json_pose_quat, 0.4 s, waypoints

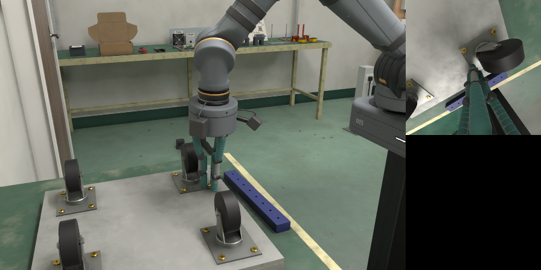R 539 -31 825, 1 -10 -100, 25 -96 10, 14. Base. Camera 754 651 1215, -26 -90 -36, -96 29 -2
{"arm": {"position": [0.539, -0.031, 0.825], "rotation": [0.048, 0.991, 0.126, 0.001], "gripper": 0.014}, "base": [0.000, 0.000, 0.000]}

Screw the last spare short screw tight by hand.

{"arm": {"position": [0.544, -0.031, 0.825], "rotation": [0.046, 0.990, -0.137, -0.008], "gripper": 0.000}}
